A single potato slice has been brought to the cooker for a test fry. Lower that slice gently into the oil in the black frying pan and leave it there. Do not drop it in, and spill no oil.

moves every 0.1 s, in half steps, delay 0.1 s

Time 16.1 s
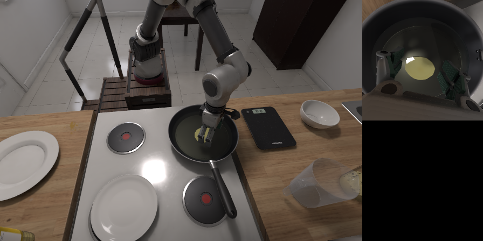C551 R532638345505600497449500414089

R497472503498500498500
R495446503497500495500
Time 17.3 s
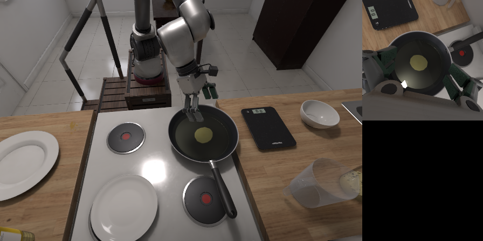C551 R523607350546584473450500414112

R488486508
hold
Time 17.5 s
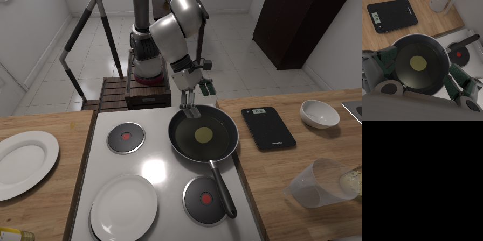C551 R521604351550581470449499414112

hold
hold
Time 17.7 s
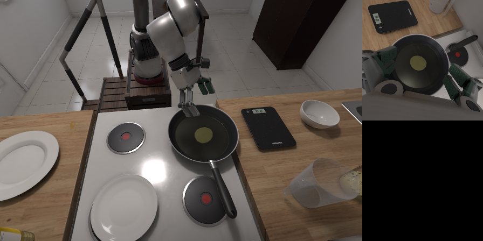C551 R520604352550581470450499414112

hold
hold
